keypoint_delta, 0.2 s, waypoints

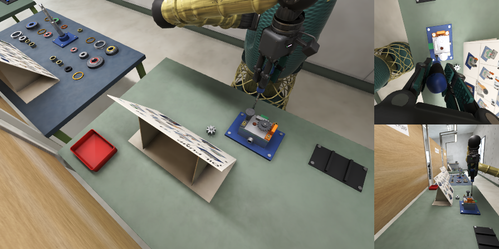R 206 395 400, 0 100 -1, -87 0 -48, 31. Base. Camera 674, -7 85 52, 100 8 0

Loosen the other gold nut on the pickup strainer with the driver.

R500500499471501488529500510 B500500500
